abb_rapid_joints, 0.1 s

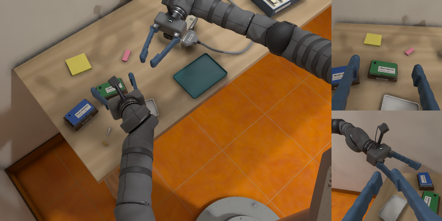R joints 49 38 -35 48 -82 110 -126, 631 -260 971, 8 99 -12, 100 -8 -4, 20. L joints 73 6 -96 71 38 -37 -112, 711 -168 899, 66 -54 -53, -63 -78 0, 112. Camera 374 251 1773, 15 -42 -90, -91 -41 3
T_ROB_R: MoveAbsJ [49.4,38.3,-34.9,47.6,-82.4,109.5,-126.5], vmax, fine, tool0;
T_ROB_R: g_MoveTo 20.4;
T_ROB_L: MoveAbsJ [73.3,6.4,-95.5,70.8,38.2,-37.0,-112.0], vmax, fine, tool0;
T_ROB_L: g_MoveTo 111.9;

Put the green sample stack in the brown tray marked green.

Stop;
